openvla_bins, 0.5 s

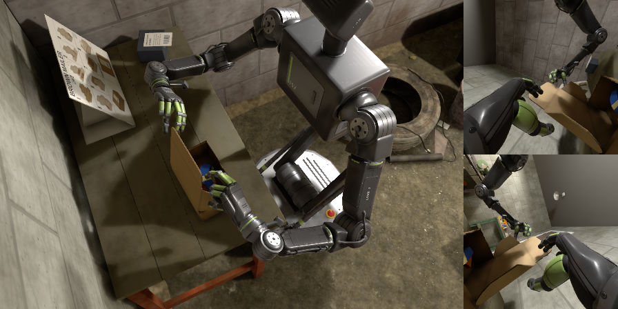R -184 -80 1170, -2 100 -8, 60 -5 -80, 70, tips 15 4 124, 24 89 125, 6 89 126, -10 40 66, -21 39 59. L -57 101 1069, -80 -15 58, 2 96 28, 70, tips 15 -5 125, 24 -89 125, 6 -89 125, -10 -40 66, -21 -39 59. Base. Camera 1995, -2 -49 -87

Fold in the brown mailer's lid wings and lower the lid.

136 137 124 163 160 114 187 128 128 128 128 128 128 128 128 128 128 128 128 128 128 128 126 119 134 141 167 100 184 128 128 128 128 128 128 128 128 128 128 128 128 128 128 128 128 128 128
